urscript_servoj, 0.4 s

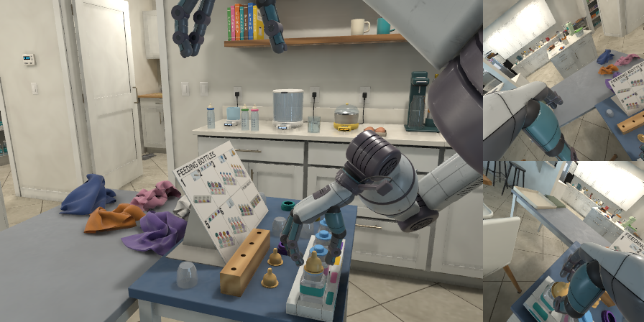R joints 60 20 -49 126 18 -103 47, 598 41 128, 0 1 -100, 98 21 0, 45, tips 22 24 153, 30 89 154, 6 89 154. L joints 121 46 -56 104 72 -104 49, 716 213 567, 0 0 -100, -100 0 0, 119, tips 22 14 152, 30 -130 154, 6 -130 154. Torso joints 465. Base. Camera 529 785 535, 29 -93 -25, -96 -29 -2
servoj([1.0554, 0.3566, -0.8538, 2.1905, 0.3114, -1.7898, 0.8182]) # right
rq_move(159) # right
set_thumb([0.022, 0.024, 0.153]) # right
set_index([0.030, 0.089, 0.154]) # right
set_middle([0.006, 0.089, 0.154]) # right
servoj([2.1046, 0.8077, -0.9807, 1.8135, 1.2501, -1.8223, 0.8560]) # left
rq_move(0) # left
set_thumb([0.022, 0.014, 0.152]) # left
set_index([0.030, -0.130, 0.154]) # left
set_middle([0.006, -0.130, 0.154]) # left
set_torso([0.465])
set_base([0.000, 0.000, 0.0000])

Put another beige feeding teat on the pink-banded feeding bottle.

servoj([1.1308, 0.3790, -0.7685, 2.1592, 0.4982, -1.7576, 0.6570]) # right
rq_move(129) # right
set_thumb([0.022, 0.018, 0.153]) # right
set_index([0.030, 0.096, 0.155]) # right
set_middle([0.006, 0.097, 0.154]) # right
servoj([2.1048, 0.8059, -0.9816, 1.8123, 1.2492, -1.8224, 0.8562]) # left
